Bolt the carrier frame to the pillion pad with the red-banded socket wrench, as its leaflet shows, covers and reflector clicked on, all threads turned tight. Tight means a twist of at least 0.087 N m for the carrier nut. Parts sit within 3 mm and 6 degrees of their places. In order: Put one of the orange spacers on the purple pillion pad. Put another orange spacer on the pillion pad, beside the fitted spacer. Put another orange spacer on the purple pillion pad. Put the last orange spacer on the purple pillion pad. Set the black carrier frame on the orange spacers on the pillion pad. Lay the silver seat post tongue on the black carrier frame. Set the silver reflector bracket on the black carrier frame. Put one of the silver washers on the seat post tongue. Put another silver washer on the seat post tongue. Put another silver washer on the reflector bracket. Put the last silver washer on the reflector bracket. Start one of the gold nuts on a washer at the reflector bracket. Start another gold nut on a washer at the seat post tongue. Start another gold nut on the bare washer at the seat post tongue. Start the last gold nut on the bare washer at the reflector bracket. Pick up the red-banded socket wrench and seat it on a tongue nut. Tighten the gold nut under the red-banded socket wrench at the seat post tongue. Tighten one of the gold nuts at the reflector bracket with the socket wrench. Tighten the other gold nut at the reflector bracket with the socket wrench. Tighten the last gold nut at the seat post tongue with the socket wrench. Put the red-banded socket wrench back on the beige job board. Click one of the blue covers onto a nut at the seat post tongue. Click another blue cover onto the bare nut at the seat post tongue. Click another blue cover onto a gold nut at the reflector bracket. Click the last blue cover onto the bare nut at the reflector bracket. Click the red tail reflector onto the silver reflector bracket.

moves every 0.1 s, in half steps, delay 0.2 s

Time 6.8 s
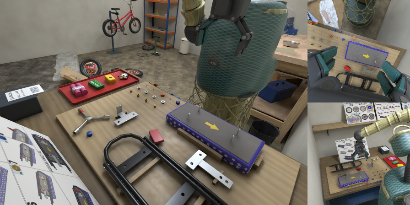C534 R550533374500600500570500428112e515432480

R520500489e500504486 B500500495
R518500490500496500500e498504488
R513500492e503502492
R509500495500498500500e505502495
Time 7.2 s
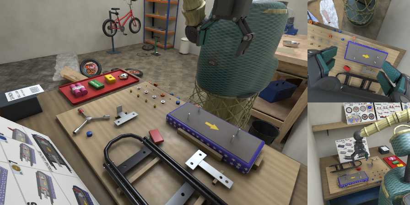C534 R551534374500600500570500429112e516432479

R506498497
hold
R500500500
hold
